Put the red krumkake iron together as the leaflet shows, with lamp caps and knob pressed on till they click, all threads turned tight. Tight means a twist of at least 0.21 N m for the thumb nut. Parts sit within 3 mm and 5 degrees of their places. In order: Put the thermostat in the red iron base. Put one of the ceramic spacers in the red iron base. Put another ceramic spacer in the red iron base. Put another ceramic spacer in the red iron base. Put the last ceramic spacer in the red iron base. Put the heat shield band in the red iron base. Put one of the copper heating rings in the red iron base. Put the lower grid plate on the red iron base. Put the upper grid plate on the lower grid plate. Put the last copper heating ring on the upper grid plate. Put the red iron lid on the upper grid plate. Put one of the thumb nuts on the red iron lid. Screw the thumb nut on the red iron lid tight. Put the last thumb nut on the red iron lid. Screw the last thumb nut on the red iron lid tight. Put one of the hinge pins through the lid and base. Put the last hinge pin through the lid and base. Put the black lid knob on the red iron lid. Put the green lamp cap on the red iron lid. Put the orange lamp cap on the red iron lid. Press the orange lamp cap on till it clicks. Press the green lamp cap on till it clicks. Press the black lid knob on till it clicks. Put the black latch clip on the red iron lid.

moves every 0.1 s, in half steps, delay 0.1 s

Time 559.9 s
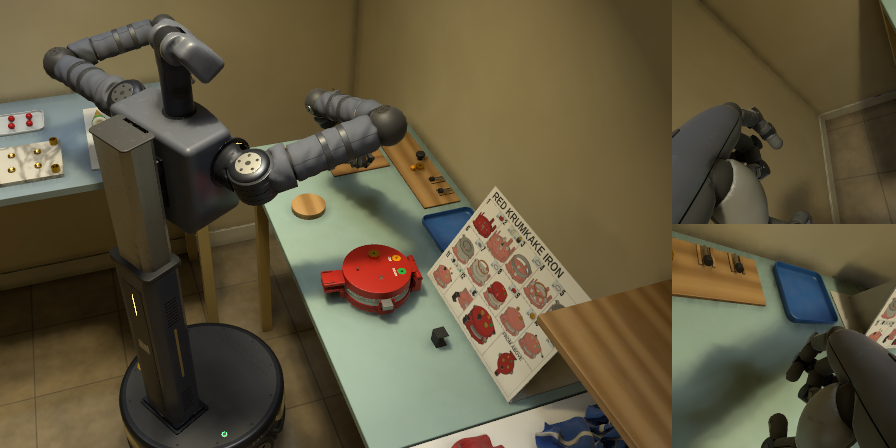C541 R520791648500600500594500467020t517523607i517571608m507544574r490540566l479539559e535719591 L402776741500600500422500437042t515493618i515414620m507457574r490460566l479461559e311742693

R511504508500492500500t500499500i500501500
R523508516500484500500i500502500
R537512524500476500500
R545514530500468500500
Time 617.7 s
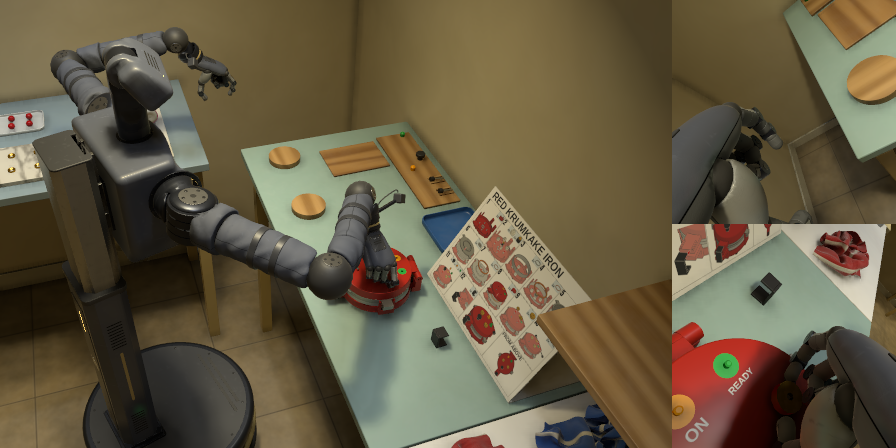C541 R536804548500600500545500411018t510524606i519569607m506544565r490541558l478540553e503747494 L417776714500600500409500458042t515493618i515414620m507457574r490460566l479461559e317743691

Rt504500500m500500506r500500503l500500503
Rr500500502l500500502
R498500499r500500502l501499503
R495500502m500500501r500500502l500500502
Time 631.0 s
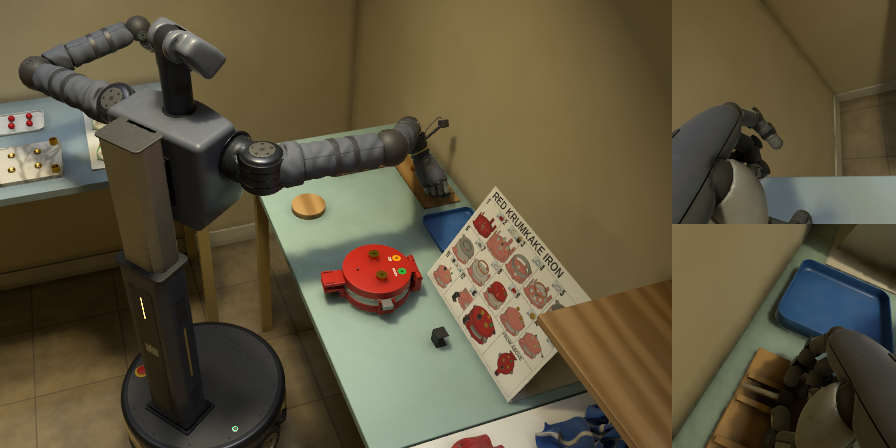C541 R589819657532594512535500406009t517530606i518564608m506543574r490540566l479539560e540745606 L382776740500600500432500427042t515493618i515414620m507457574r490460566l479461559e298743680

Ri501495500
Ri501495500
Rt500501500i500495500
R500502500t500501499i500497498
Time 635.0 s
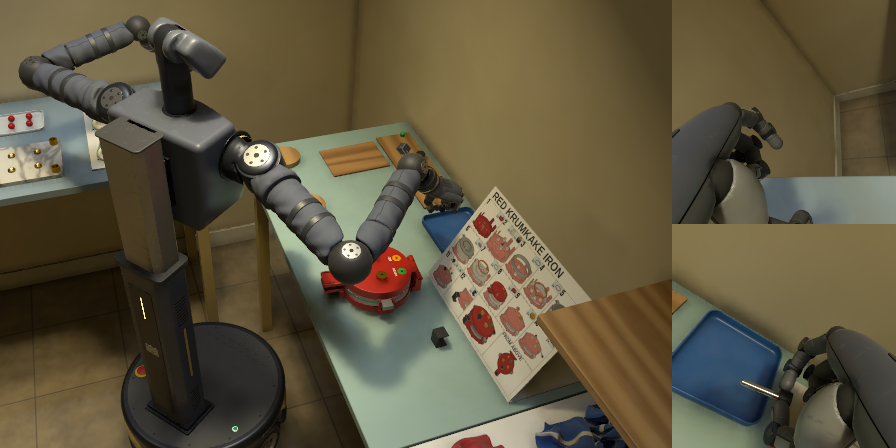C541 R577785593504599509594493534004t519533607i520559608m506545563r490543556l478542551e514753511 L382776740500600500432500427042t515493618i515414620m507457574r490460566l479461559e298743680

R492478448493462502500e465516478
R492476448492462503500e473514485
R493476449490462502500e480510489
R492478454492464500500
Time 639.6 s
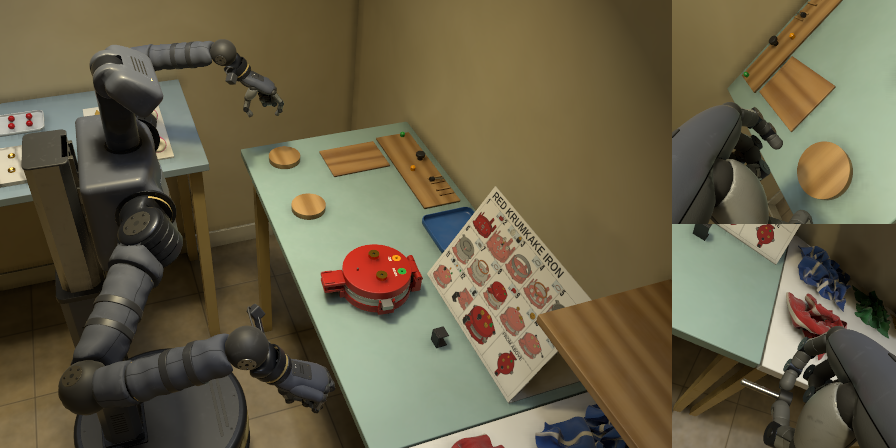C541 R494776436500600500600500509004t519533607i520559608m506545563r490543556l478542551e397757433 L466776688501600500400501492042t515493618i515414620m507457574r490460566l479461559e364743701

B561497436
B558497438
B552497444
R496500497 B543498455
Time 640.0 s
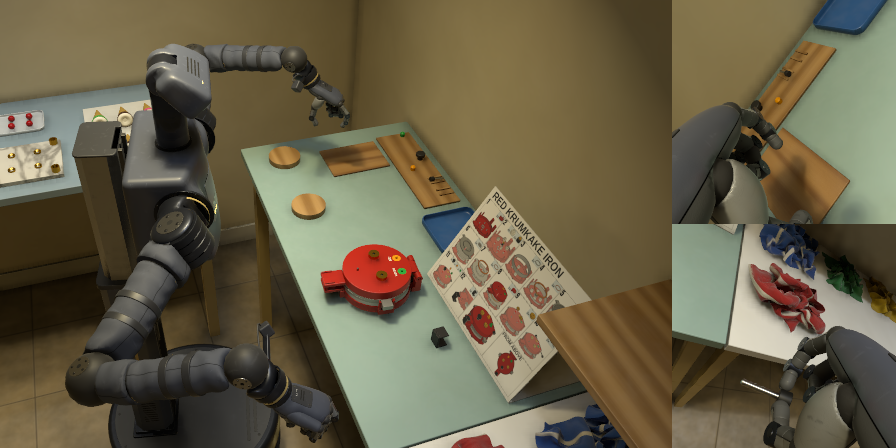C541 R495776424500600500600500493004t519533607i520559608m506545563r490543556l478542551e398757436 L508776677500600500400500508042t515493618i515414620m507457574r490460566l479461559e403743706

B530499469
R496498502 B515499484
B504499490
L490496503 B500499485
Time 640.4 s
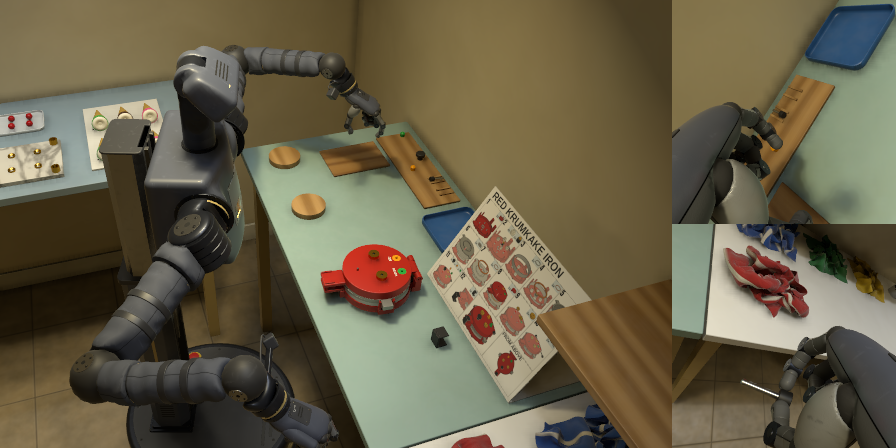C541 R494777418500600500599500485004t519533607i520559608m506545563r490543556l478542551e398757439 L528776669500600500401500517042t515493618i515414620m507457574r490460566l479461559e432743706

B499499475
Rt504516490i501485492 B500499475
hold
hold
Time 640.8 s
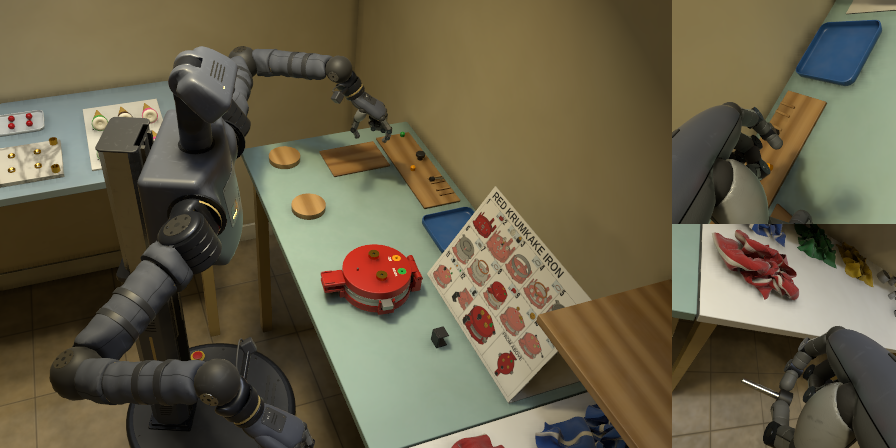C541 R484777413500600500598500479004t520533607i519559609m506545563r490543556l478542551e390757440 L533776662500600500403500523042t515493618i515414620m507457574r490460566l479461559e439743705

L498500504
hold
R500500500
hold
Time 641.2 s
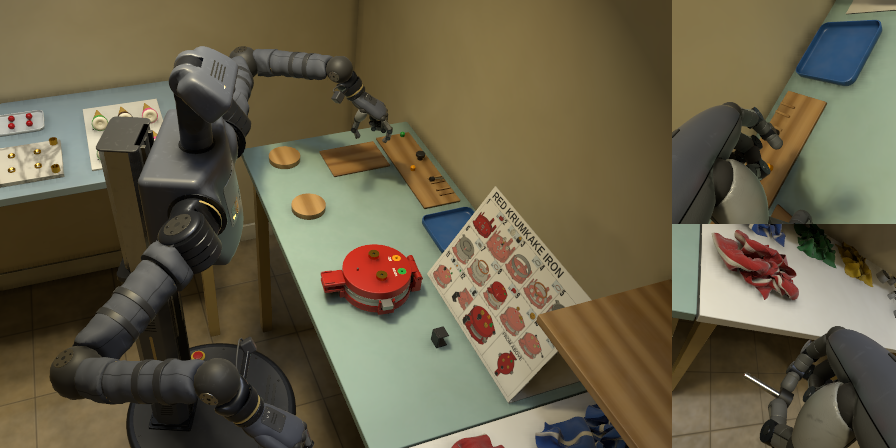C541 R484776414500600500598500479003t522533606i518558608m506545563r490543556l478542551e390757440 L533776663500600500402500522042t515493618i515414620m507457574r490460566l479461559e440743705

Rt500516491
hold
hold
hold
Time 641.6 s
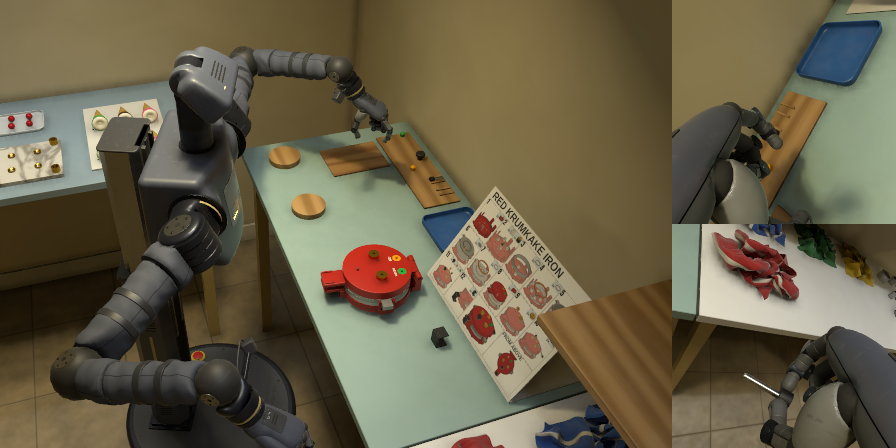C541 R485777414500600500598500479003t522533606i518558608m506545563r490543556l478542551e390757440 L533776663500600500402500522042t515493618i515414620m507457574r490460566l479461559e439743705

R512504516502498502500 B500500500
R524510536504498504500
R537516558506496508500
R547518575508496510500t499516491
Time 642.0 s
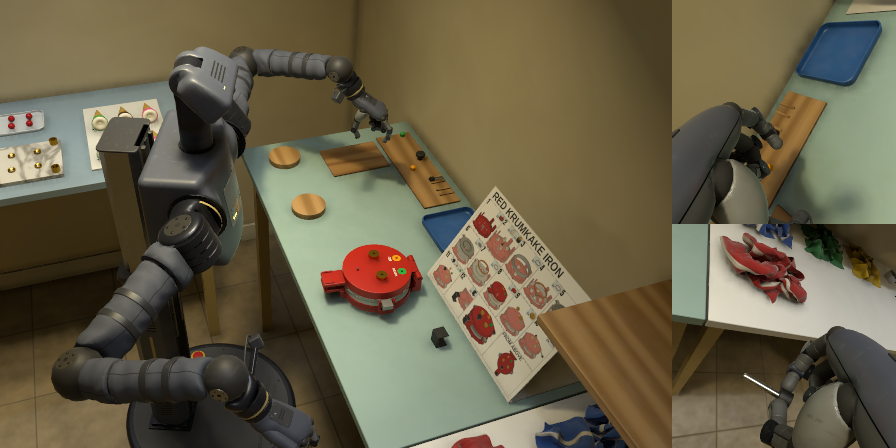C541 R489779421497600502598503481003t522533606i518558608m506545563r490543556l478542551e393755438 L533776662500600500402500522042t515493618i515414620m507457574r490460566l479461559e439743705

R553520585508494510500e548480475
R553522587508494510500e554482475
R553522585510494510500e562480475
R555522585510494510500
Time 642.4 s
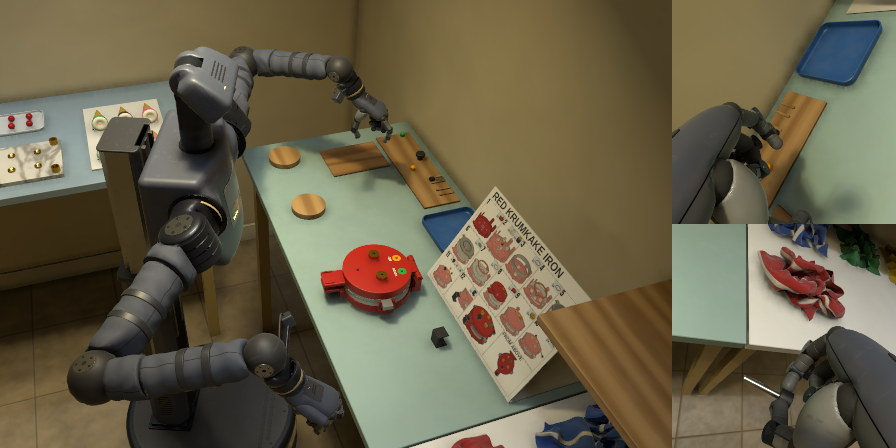C541 R500783439489599508598513485003t520533606i518558609m506545563r490543556l478542551e404751432 L533776663500600500402500522042t515493618i515414620m507457574r490460566l479461559e439743705

R555522587510494512500
R555522589508494512500
R555522587508494510500
R555522587510496510500
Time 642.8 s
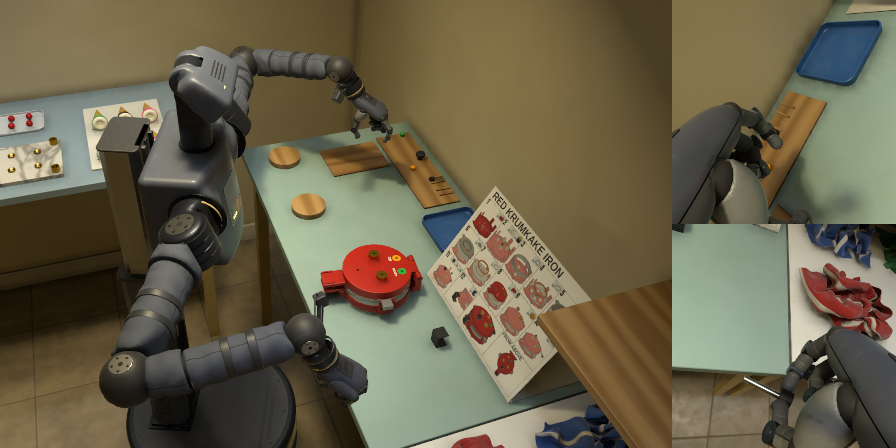C541 R512788458480597513597522491003t520533606i518558609m506545563r490543556l478542551e422743428 L533776663500600500402500522042t515493618i515414620m507457574r490460566l479461559e439743705

R553522587510496510500
R555522587510494510500
R555522587510494510500
R555522587508494510500
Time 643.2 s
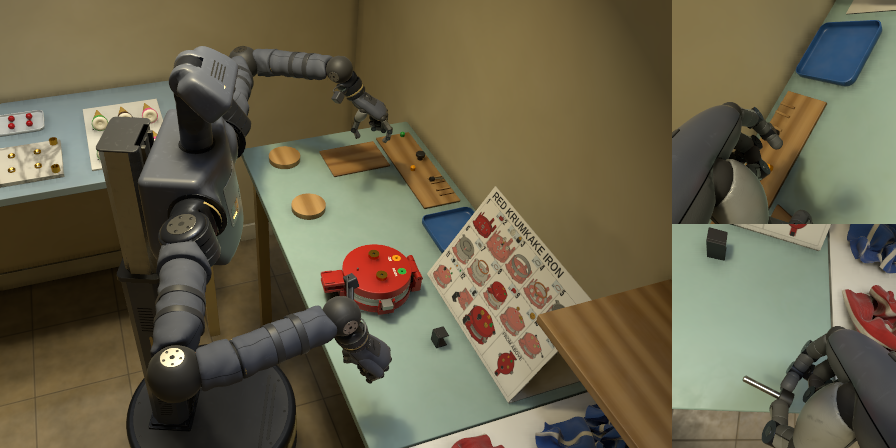C541 R523793477471594520595530497003t520533606i518558609m506545563r490543556l478542551e444738428 L533776663500600500402500522042t515493618i515414620m507457574r490460566l479461559e439743705

R553524587508494510500t499516491i503486491e604478527
R553522587510494510500e604482535
R555520585510496510500
R555524587508496510500
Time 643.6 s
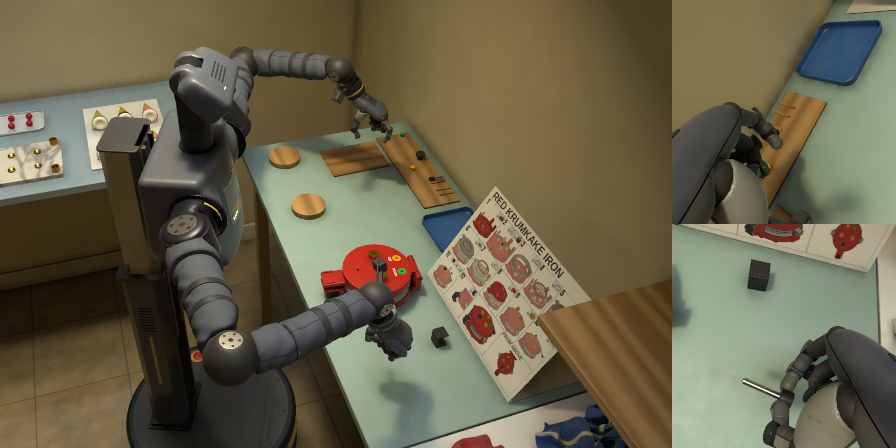C541 R535798496462589524592539503003t519533607i519558609m506545563r490543556l478542551e466735435 L533776663500600500402500522042t515493618i515414620m507457574r490460566l479461559e439743705

R555524587508494510500
R555522587510494510500
R553522587510496510500e581508563
R553524587508496510500e579508571
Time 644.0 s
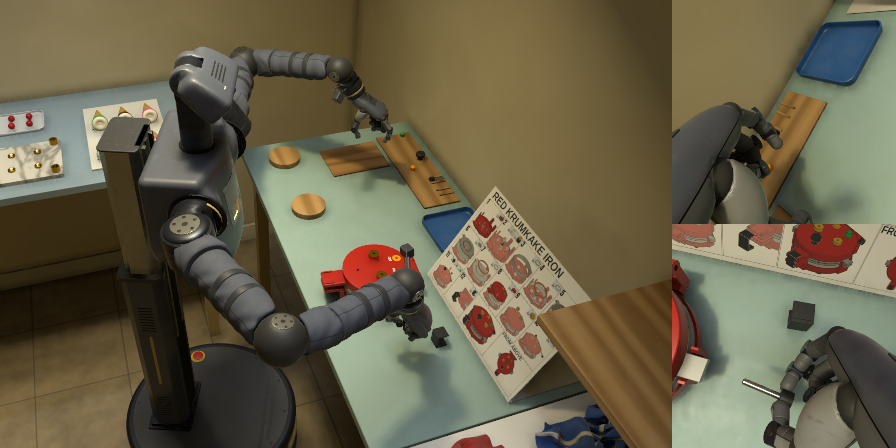C541 R545802512454585527589545509003t519533607i519558609m506545563r490543556l478542551e481736444 L533776663500600500402500522042t515493618i515414620m507457574r490460566l479461559e439743705

R553524587508494510500
R553522585510494510500
R551522581510496510500
R545520571508496508500
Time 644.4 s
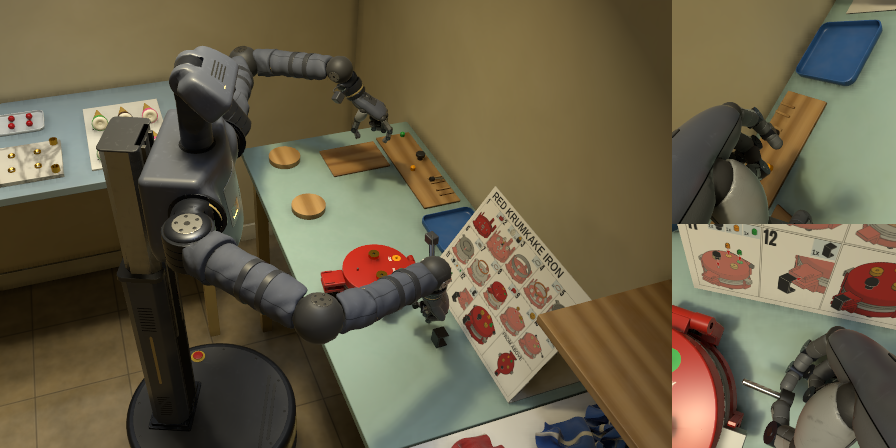C541 R558807533445578531584552516003t519533607i519558609m506545563r490543556l478542551e501742465 L533776663500600500402500522042t515493618i515414620m507457574r490460566l479461559e439743705

R533514554506496506500
R522508536
R510504518502500500500
hold
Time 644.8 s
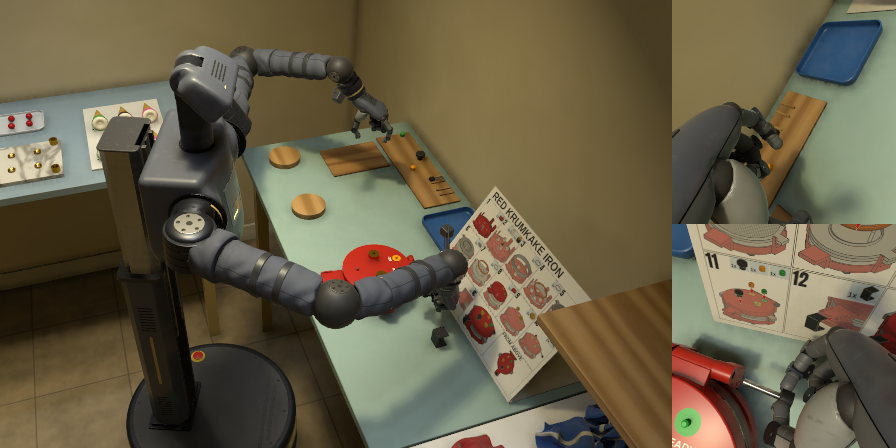C541 R563809542442575532582555519003t519533607i519558609m506545563r490543556l478542551e506745475 L533776663500600500402500522042t515493618i515414620m507457574r490460566l479461559e439743705

R500500498
hold
hold
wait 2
R500500502502500500500
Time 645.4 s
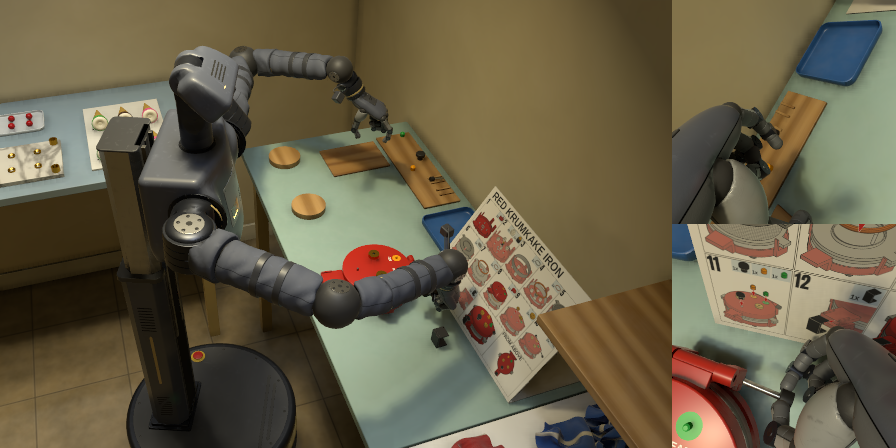C541 R563810542442575532582554519003t519533607i519558609m506545563r490543556l478542551e506746475 L533776663500600500402500522042t515493618i515414620m507457574r490460566l479461559e439743705

R500500504502500502500
R500500506504500502500
R500500506t499515491i503485490
R500500506502500500500
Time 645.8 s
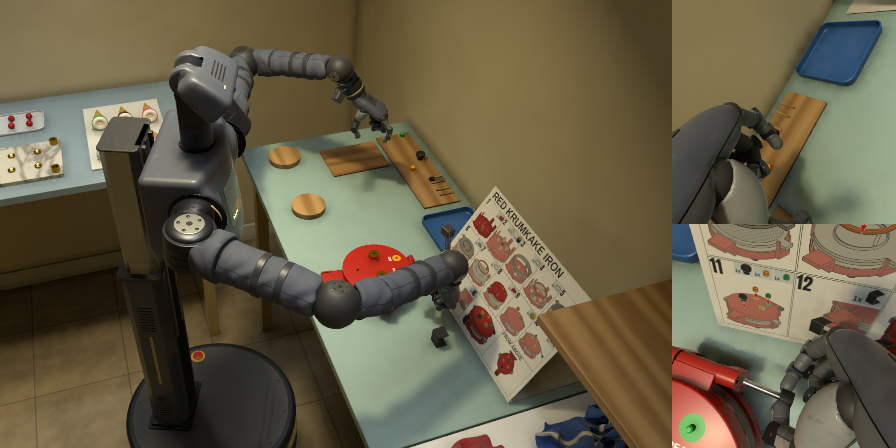C541 R563810543442574534581555521003t519533607i518558609m506545563r490543556l478542551e506747476 L533776663500600500402500522042t515493618i515414620m507457574r490460566l479461559e439743705

R500498506502500500500
hold
R498500504
R498500504
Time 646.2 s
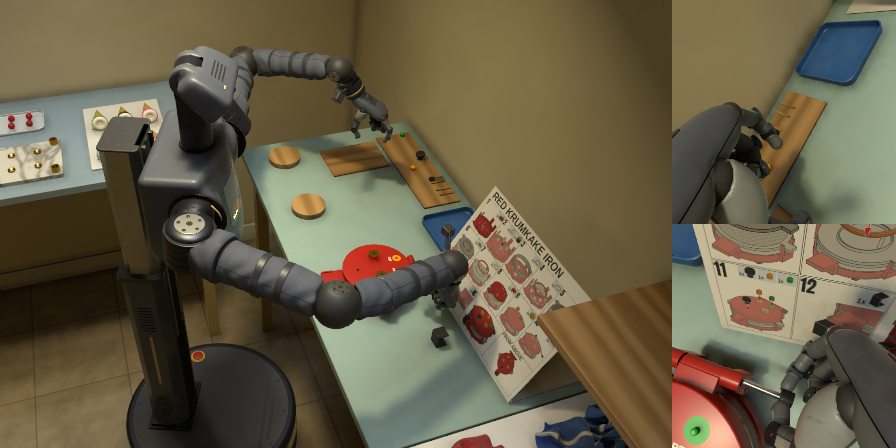C541 R563809544442573535581554521003t518533606i518558609m506545563r490543556l478542551e506747476 L533776663500600500402500522042t515493618i515414620m507457574r490460566l479461559e439743705

R498500504
R498500504
R498500504
hold
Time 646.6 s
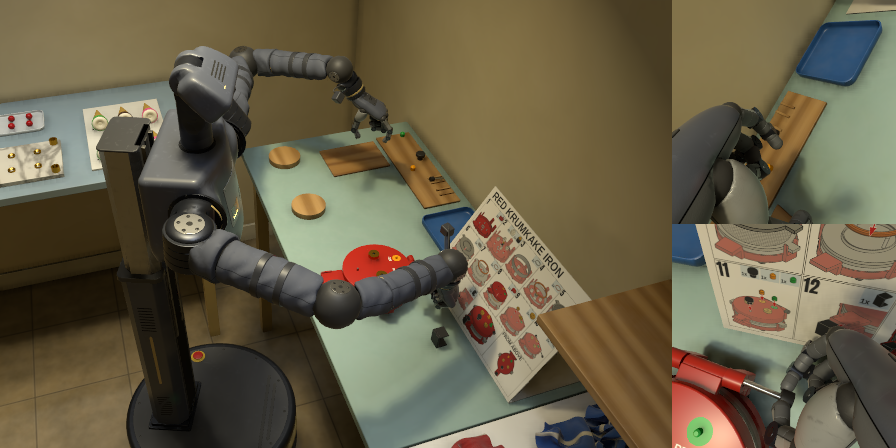C541 R562810545442574535581554521003t518534606i518558609m506545563r490543556l478542551e506747476 L533776662500600500402500522042t515493618i515414620m507457574r490460566l479461559e439743705

hold
R500498496
R502498490502500500500
R502500490
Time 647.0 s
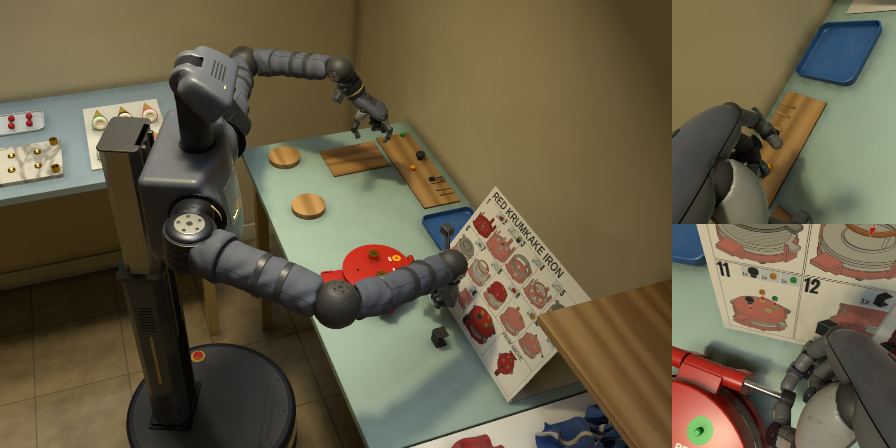C541 R563809544442573535581554521003t518534606i518558609m506545563r490543556l478542551e506747475 L533776663500600500402500522042t515493618i515414620m507457574r490460566l479461559e439743705

hold
hold
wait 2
R500500500500500502500e500494502
R500500498502500502500e502496502
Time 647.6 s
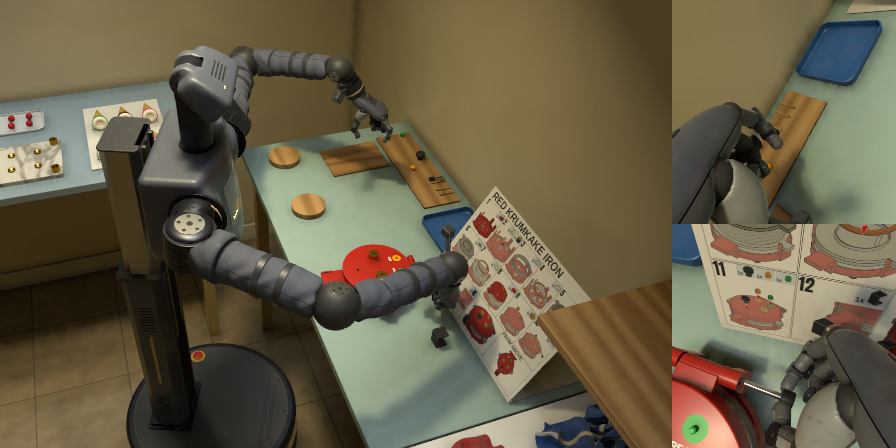C541 R563810544442573535581554522003t518534606i518558609m506545563r490543556l478542551e506747475 L533776663500600500402500522042t515493618i515414620m507457574r490460566l479461559e439743705

R500500500504500500500
R500500500504502500500
R498500500504502502500
R498500500504502502500
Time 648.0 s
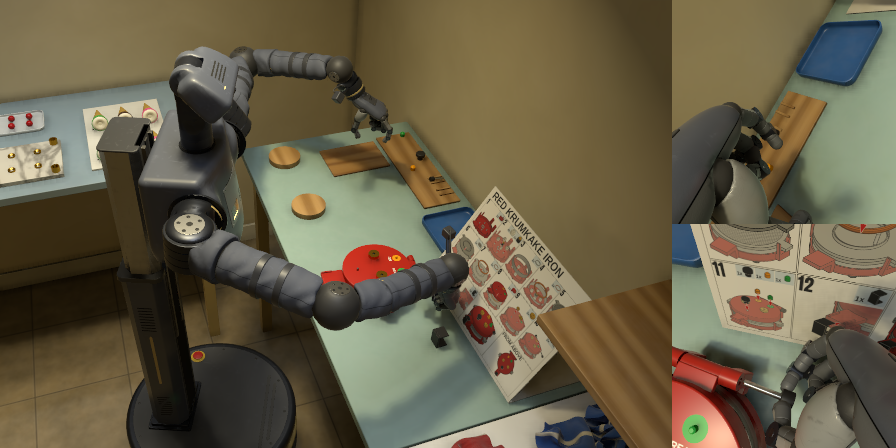C541 R563810544441572538581555522003t518534606i518558609m506545563r490543556l478542551e506747475 L533776663500600500402500522042t515493618i515414620m507457574r490460566l479461559e439743705

R500502500
R500502500504502500500
hold
R498502500504502502500
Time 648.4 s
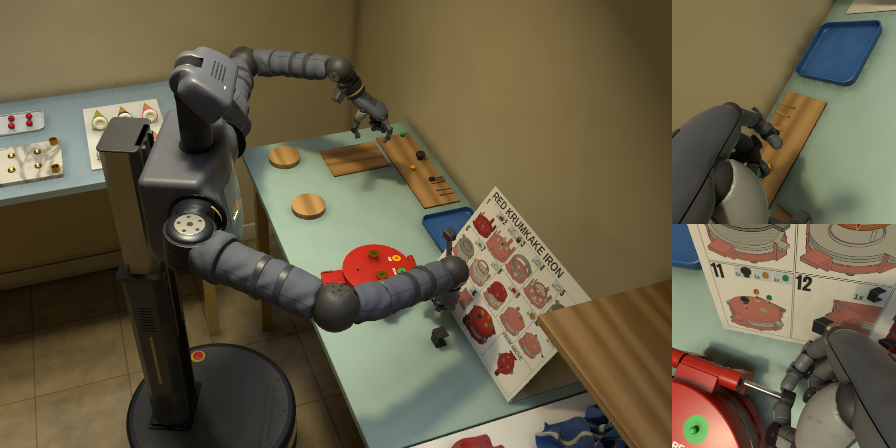C541 R563810544441570540581554523003t518534606i518558609m506545563r490543556l478542551e505748474 L533776663500600500402500522042t515493618i515414620m507457574r490460566l479461559e439743705

hold
R500502500504502502500
hold
R500500500504502500500
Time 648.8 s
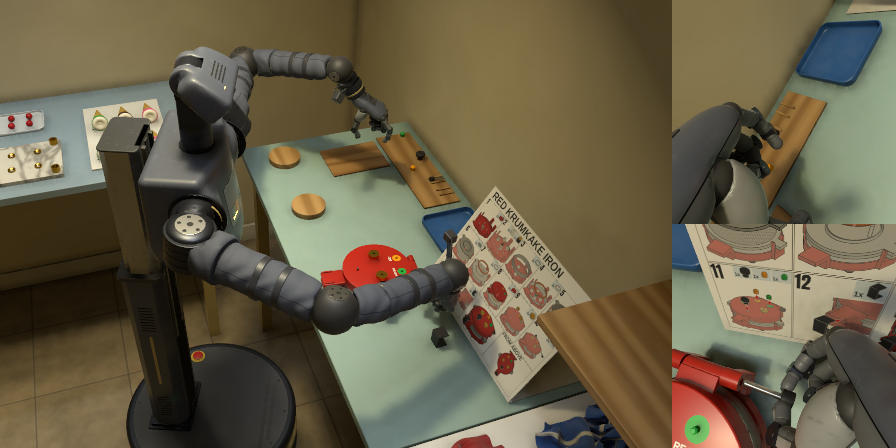C541 R562810544441569542580555523003t518534606i518558609m506545563r490543556l478542551e505749474 L533776663500600500402500522042t515493618i515414620m507457574r490460566l479461559e439743705

hold
R498500500504502500500
hold
R498502500504502502500
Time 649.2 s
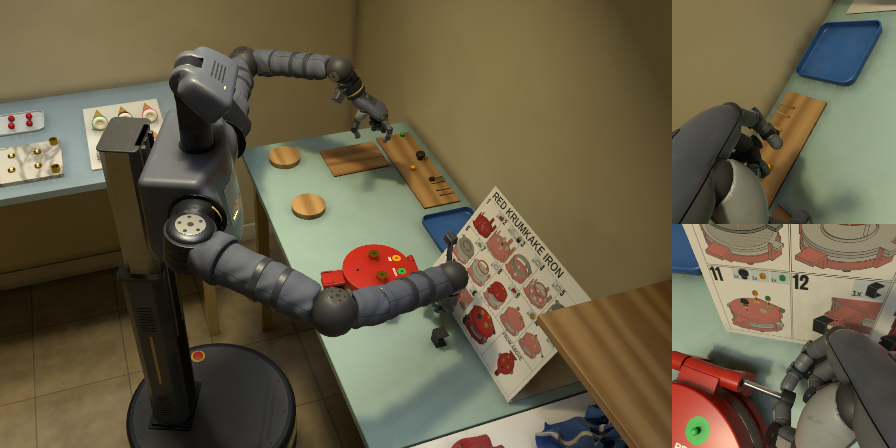C541 R562810544441568545581554523003t517534606i518558609m506545563r490543556l478542551e505750473 L533776663500600500402500522042t515493618i515414620m507457574r490460566l479461559e439743705

hold
R500502500504502502500
R500502500
R498502500502500500500
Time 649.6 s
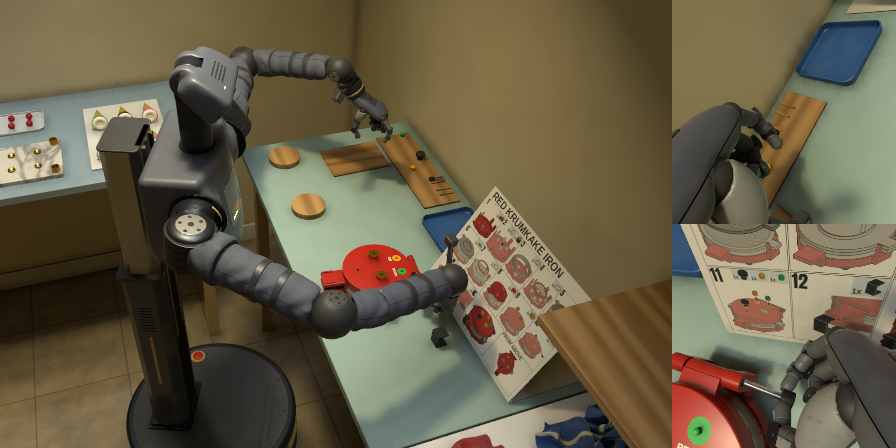C541 R562810544441566547580555524003t517534606i518558609m506545563r490543556l478542551e504751473 L533776663500600500402500522042t515493618i515414620m507457574r490460566l479461559e439743705

R498500502502500500500
hold
R500500504
R500500506
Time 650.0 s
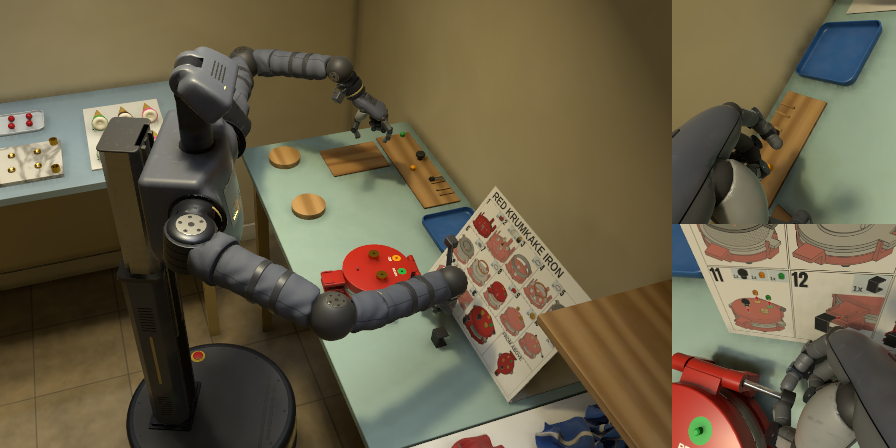C541 R562811545441565548580555524003t517534606i518558609m506545563r490543556l478542551e504752473 L533776663500600500402500522042t515493618i515414620m507457574r490460566l479461559e439743705

R498500506
R498498504
hold
hold
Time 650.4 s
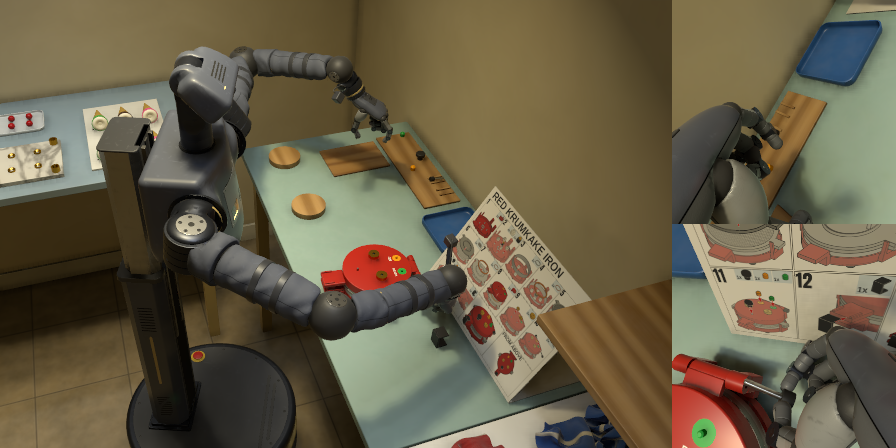C541 R562810546441565548580555524003t517534606i518558609m506545563r490543556l478542551e504752473 L533776662500600500402500522042t515493618i515414620m507457574r490460566l479461559e439743705

hold
hold
R500502496t500514492i503484489
R500502492
R502500488500502500500
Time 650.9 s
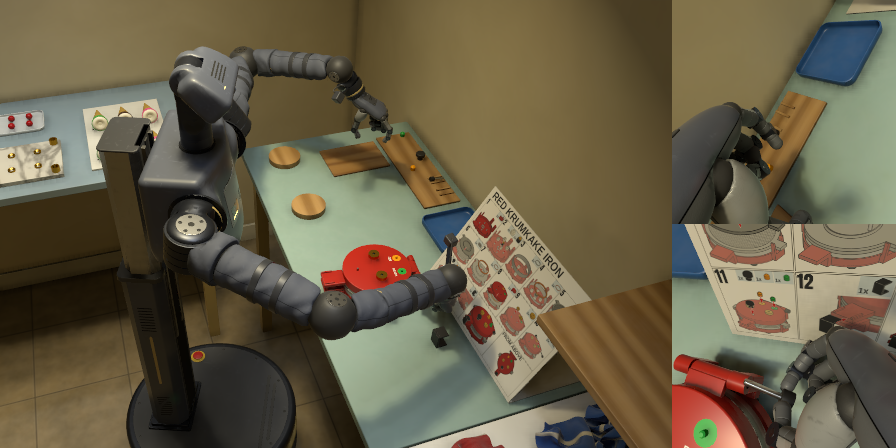C541 R562811546441565548580555524003t517534606i519558609m506545563r490543556l478542551e504752473 L533776663500600500402500522042t515493618i515414620m507457574r490460566l479461559e439743705

R502500488
hold
hold
hold
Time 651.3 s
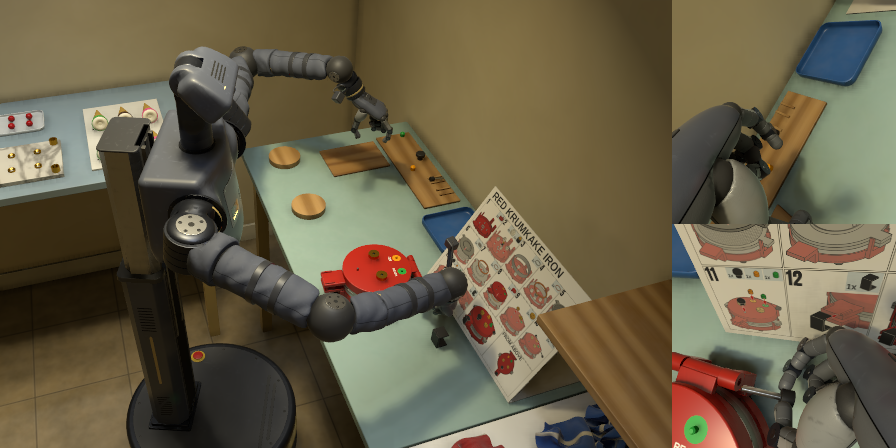C541 R562811543442565549580555524003t516534606i520558609m506545563r490543556l478542551e504752472 L533776663500600500402500522042t515493618i515414620m507457574r490460566l479461559e439743705

hold
R500500502500502500500
hold
R500500500498504498500
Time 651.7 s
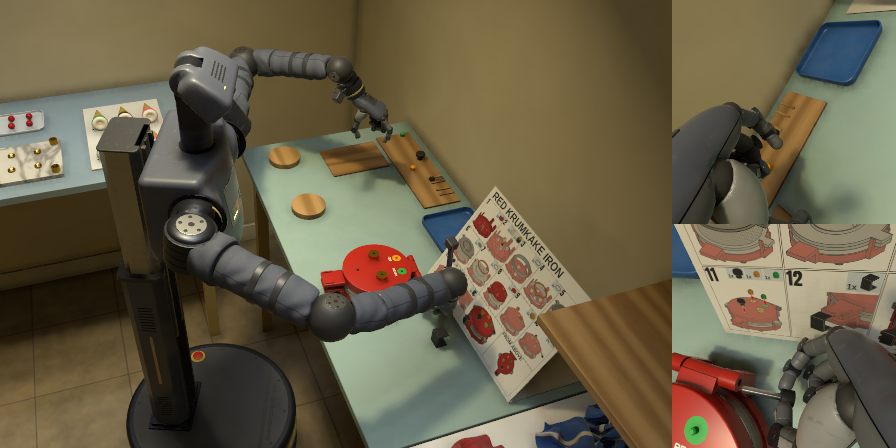C541 R562811544442565549580555523003t516534606i520558609m506545563r490543556l478542551e504752472 L533776663500600500402500522042t515493618i515414620m507457574r490460566l479461559e439743705

Rt503514492
R500500500498504500500
R500500502
R500500502498502500500
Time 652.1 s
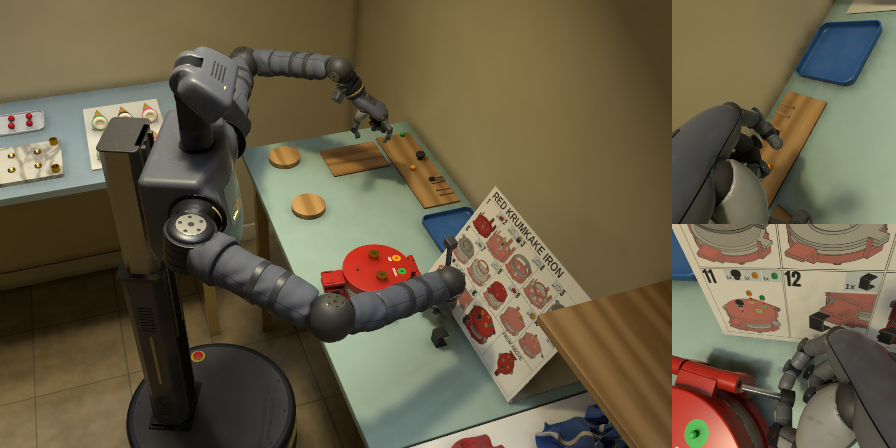C541 R562811544443566550581554521003t516534606i520558609m506545563r490543556l478542551e503751471 L533776663500600500402500522042t515493618i515414620m507457574r490460566l479461559e439743705

R498502502498502498500
R498502502498504498500
R500500500498504500500
R500500500498502500500
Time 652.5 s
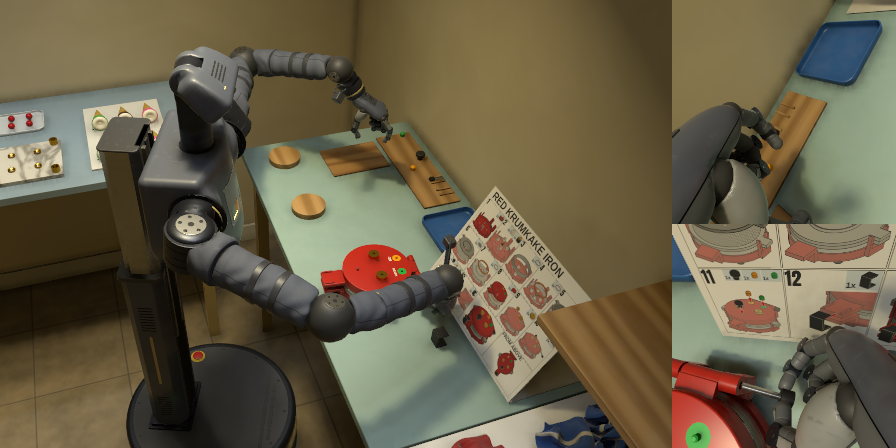C541 R562811544445567550582554518003t517534606i520558609m506545563r490543556l478542551e503751471 L533776663500600500402500522042t515493618i515414620m507457574r490460566l479461559e439743705

R500500502498502500500
R498500504
R498500504
R498500504
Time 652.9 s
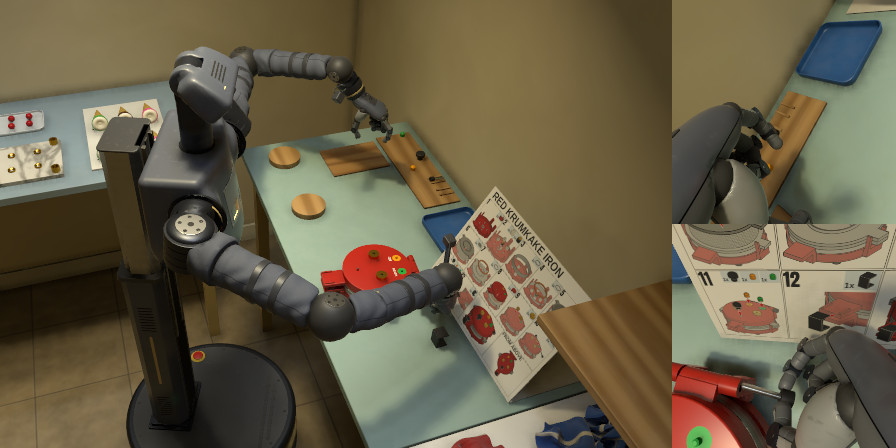C541 R562811545446567550582554516003t517534606i520558609m506545563r490543556l478542551e503750471 L533776663500600500402500522042t515493618i515414620m507457574r490460566l479461559e439743705

R500500504
R500500504
R498500504
hold
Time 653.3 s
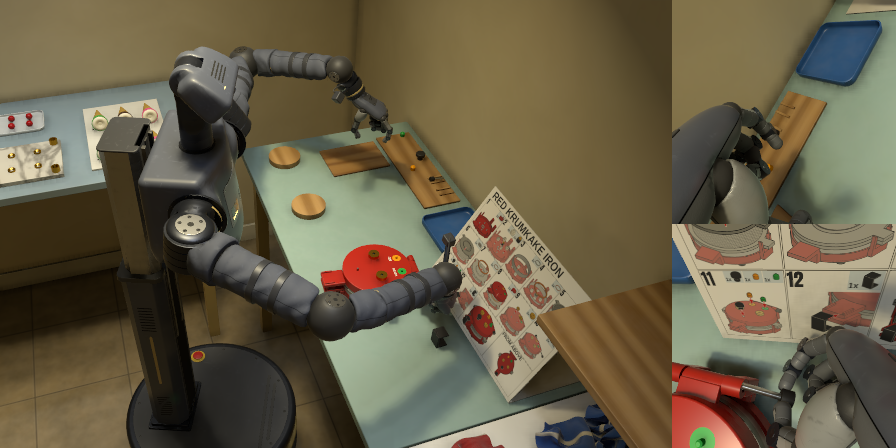C541 R562811545446567550582554516003t517534606i520558609m506545563r490543556l478542551e504750471 L533776662500600500402500522042t515493618i515414620m507457574r490460566l479461559e439743705

R500500500t503515492
R500498500
hold
hold
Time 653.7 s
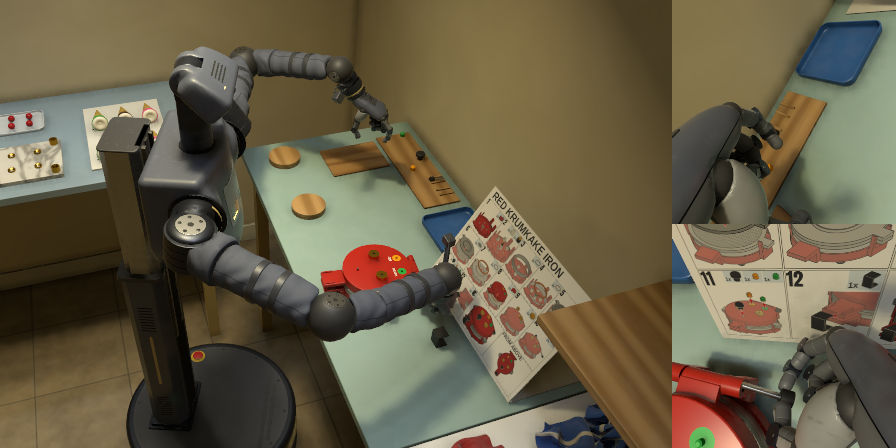C541 R562811545446567550582554516003t517534606i520558609m506545563r490543556l478542551e503750471 L533776663500600500402500522042t515493618i515414620m507457574r490460566l479461559e439743705

hold
hold
R500500500
R502500494
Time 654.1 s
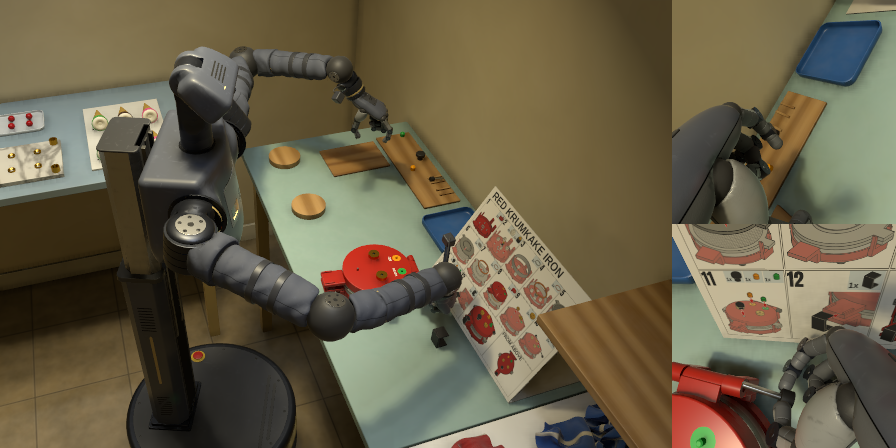C541 R562811545446567550582554516003t517534606i520558609m506545563r490543556l478542551e503750471 L533776663500600500402500522042t515493618i515414620m507457574r490460566l479461559e439743705

R502502488
R500502488
R500500494
hold
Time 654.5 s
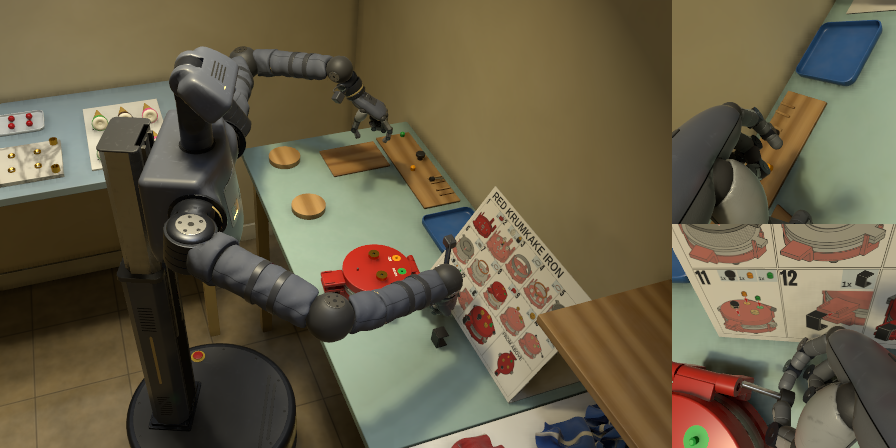C541 R562812544446567550582554516003t518534607i520558609m506545563r490543556l478542551e503751470 L533776663500600500402500522042t515493618i515414620m507457574r490460566l479461559e439743705

Rt503515492
hold
hold
R500498500502498500500
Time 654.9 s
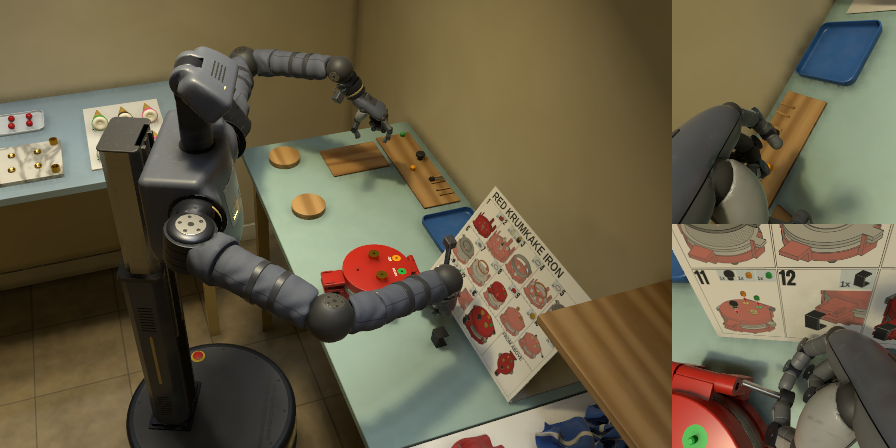C541 R562811544446567550582554516003t518533607i520558609m506545563r490543556l478542551e503751470 L533776663500600500402500522042t515493618i515414620m507457574r490460566l479461559e439743705

R500498500502496500500
hold
R500500502502496500500
R500498502
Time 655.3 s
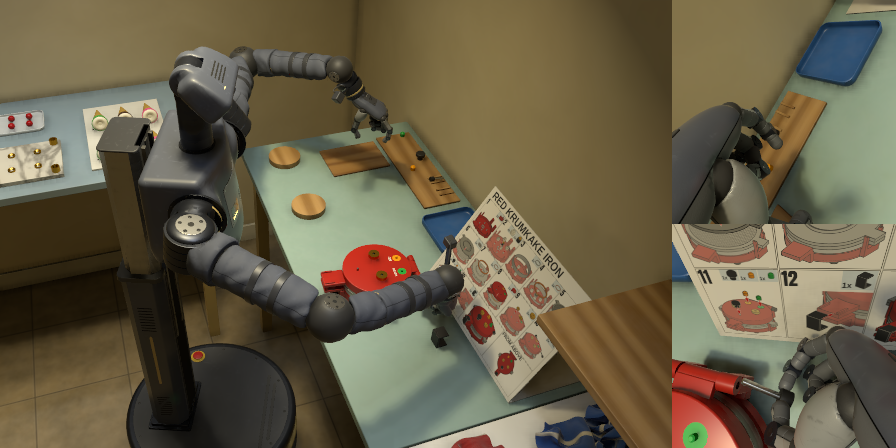C541 R562811544445567550582554518003t519533607i520558609m506545563r490543556l478542551e503751471 L533776663500600500402500522042t515493618i515414620m507457574r490460566l479461559e439743705

R500498500502496500500
R500498500
R500498502502496500500
hold
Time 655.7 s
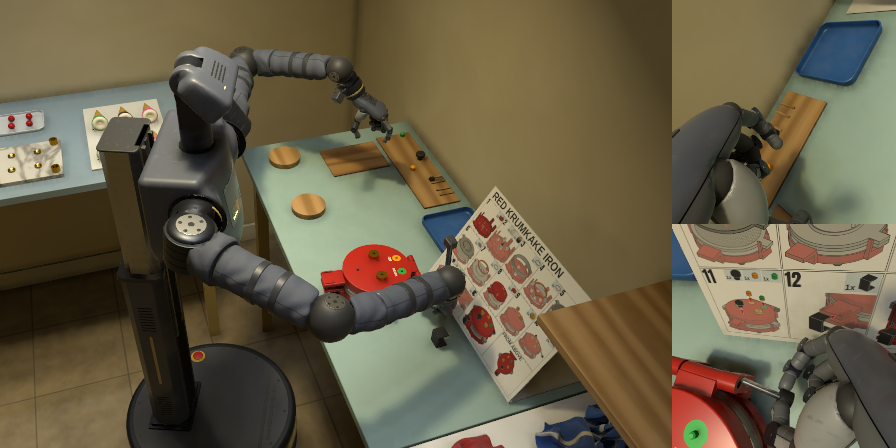C541 R562811544443566549581554521003t519533607i520558609m506545563r490543556l478542551e504752471 L533776663500600500402500522042t515493618i515414620m507457574r490460566l479461559e439743705

R500498502500498502500
R500500502500498502500
R500498502502498500500
R498500502
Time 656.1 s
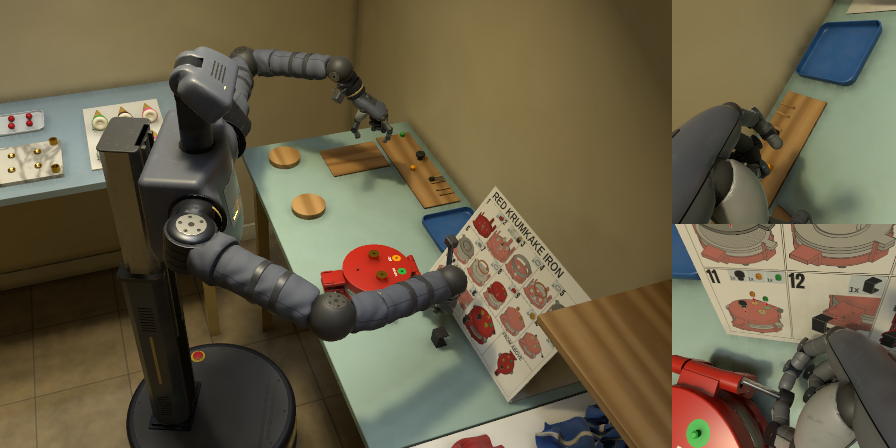C541 R562811544442566548581555523003t519533607i520558609m506545563r490543556l478542551e504752472 L533776663500600500402500522042t515493618i515414620m507457574r490460566l479461559e439743705

R498500504
R498500504
R498500504
R500500504
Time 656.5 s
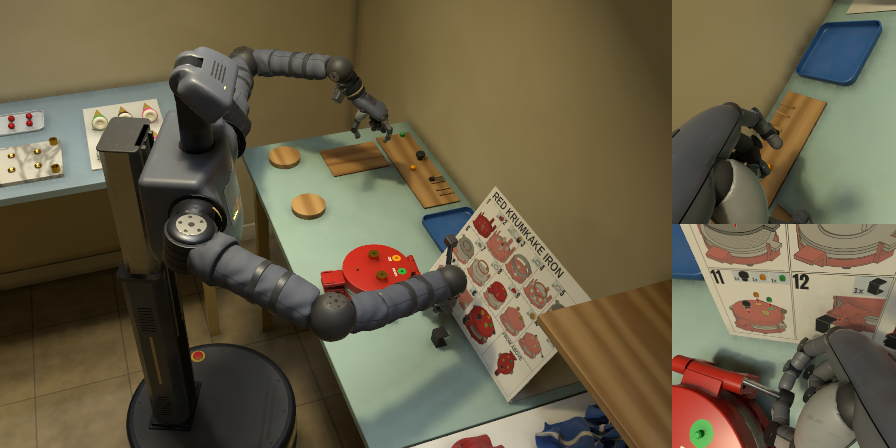C541 R562811545442565549581554524003t519533607i520558609m506545563r490543556l478542551e504752472 L533776663500600500402500522042t515493618i515414620m507457574r490460566l479461559e439743705

hold
hold
hold
R500500496
R500500490500498500500
